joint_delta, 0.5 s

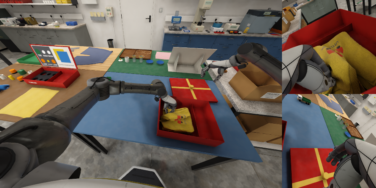R joints 62 63 -45 76 99 -68 -31, 748 -385 223, 0 0 -100, 62 79 0, 64, tips 12 11 134, 25 91 135, 6 91 135, -12 92 131. L joints 68 22 -76 89 93 -50 -18, 545 -133 30, -20 0 -98, 3 100 0, 0, tips 18 -44 134, 18 -58 135, 7 -48 68, -12 -46 60. Torso joints 747. Base. Head 9 46. Camera 137 9 627, 69 10 -72, 15 -99 0

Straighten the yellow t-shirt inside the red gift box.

R500500500500500500500501t500500500i500500500m500500500r500501500 L499494507488526484494500t503473487i505526487m500500500r500500500 B500500500 E500500
